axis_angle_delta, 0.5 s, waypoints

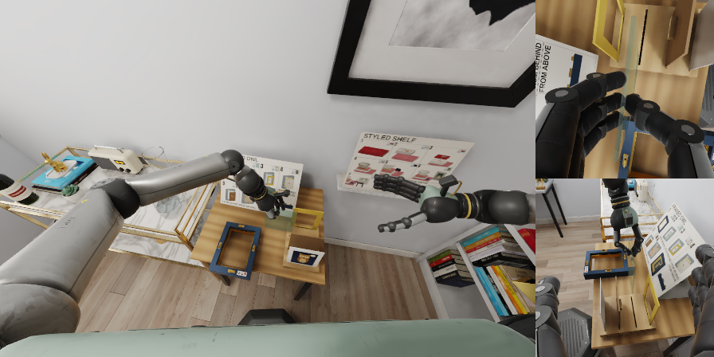R 399 -326 429, 30 89 -34, 95 -30 7, 126, tips 0 -75 145, 23 74 147, 0 74 147, -23 74 147. L 515 -53 212, 7 -43 -90, -98 14 -15, 0, tips 0 8 144, 23 -8 147, 0 -7 147, -23 -7 146. Base. Camera 134 -5 843, 66 -2 -75, -3 -100 0

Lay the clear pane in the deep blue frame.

right position: -0.1 0.0 0.0; rotation: -0.23 0.97 0.04 0.1
left position: -4.0 15.9 -1.1; rotation: -0.06 -0.68 0.73 17.6; thumb: 0.0 -2.3 -1.3; index: 0.0 1.4 -0.6; middle: 0.0 1.6 -0.8; ring: 0.0 1.3 -0.6
base: 0.0 0.0 0.0
